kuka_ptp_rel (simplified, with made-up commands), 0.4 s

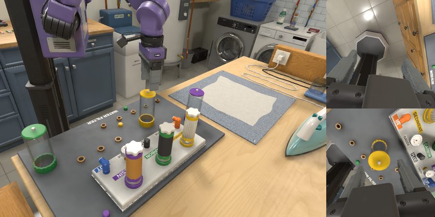R joints 159 1 -47 111 35 -64 -49, 363 -505 191, 0 0 -100, 19 -98 0, 69. L joints 126 5 77 87 95 102 -136, 416 -74 247, 0 0 -100, 0 -100 0, 94. Torso joints 749. Base. Camera 244 -1114 509, 23 79 -56, 97 -22 8

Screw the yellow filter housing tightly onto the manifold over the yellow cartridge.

R: PTP_REL {A1 0.19, A2 -0.29, A3 0.16, A4 1.00, A5 -0.15, A6 1.21, A7 -0.60}
L: PTP_REL {A1 0.08, A2 0.18, A3 0.07, A4 0.30, A5 0.00, A6 -0.06, A7 0.16}
